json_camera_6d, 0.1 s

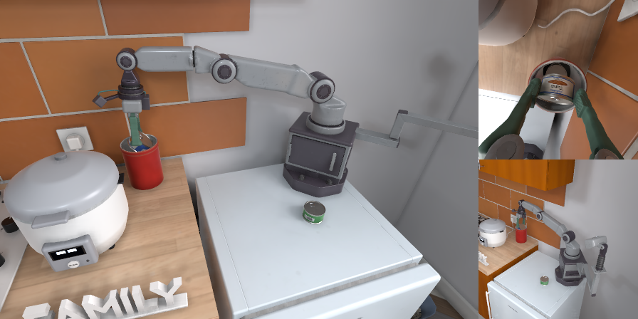R -306 -73 799, -11 83 55, -26 -55 79, 58. Camera 627, 2 -83 -56
{"arm": {"position": [-0.306, -0.073, 0.799], "rotation": [-0.958, 0.059, -0.279, -0.264, -0.553, 0.790], "gripper": 0.058}}

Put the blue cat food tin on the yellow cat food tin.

{"arm": {"position": [-0.306, -0.060, 0.808], "rotation": [-0.960, 0.067, -0.273, -0.264, -0.553, 0.791], "gripper": 0.048}}
